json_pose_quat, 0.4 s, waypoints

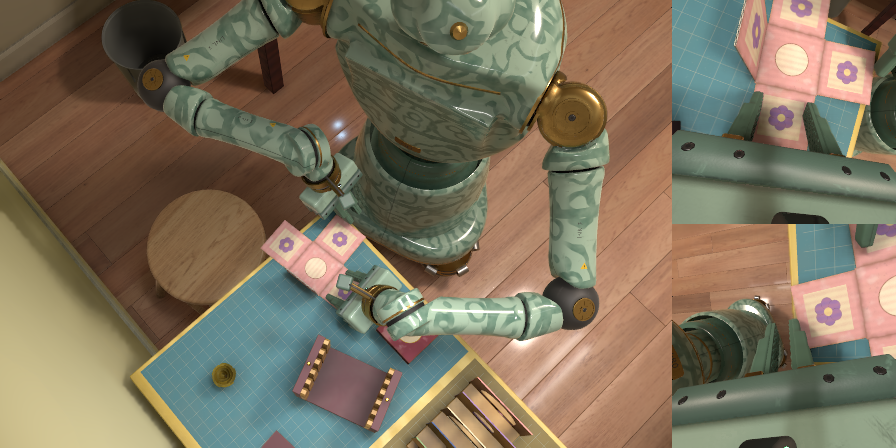R 355 -24 20, 1 46 -89, 98 -17 -7, 14. L 491 34 17, -10 -61 -79, -99 16 0, 48. Base. Camera 748 167 1310, -26 -15 -95, -49 87 0
{"right": {"position": [0.355, -0.024, 0.020], "rotation": [0.179, -0.749, -0.619, -0.158], "gripper": 0.014}, "left": {"position": [0.491, 0.034, 0.017], "rotation": [0.249, 0.611, -0.721, 0.212], "gripper": 0.048}, "base": [0.000, 0.000, 0.000]}

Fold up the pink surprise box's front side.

{"right": {"position": [0.370, -0.026, 0.055], "rotation": [0.157, -0.745, -0.625, -0.176]}, "left": {"position": [0.490, 0.034, 0.011], "rotation": [0.249, 0.611, -0.723, 0.206]}}
